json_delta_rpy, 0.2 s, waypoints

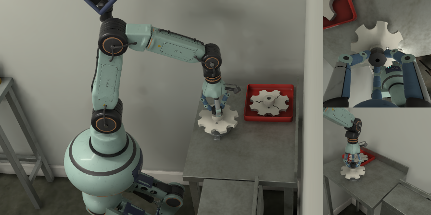R 383 77 103, -1 0 -100, -69 -73 1, 35, tips 0 -25 147, 23 13 146, -22 13 147. Camera 684 -1325 1425, -26 70 -66, 96 21 -16

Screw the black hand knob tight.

{"arm": {"position": {"x": 0.0, "y": -0.1, "z": 1.0}, "rotation": {"roll": 0.0, "pitch": 0.0, "yaw": 1.3}, "grip": 0.15, "thumb": {"thumb_x": 0.0, "thumb_y": 2.5, "thumb_z": -1.0}, "index": {"index_x": -3.0, "index_y": -2.0, "index_z": -1.5}, "middle": {"middle_x": 3.0, "middle_y": -1.5, "middle_z": -1.5}}}
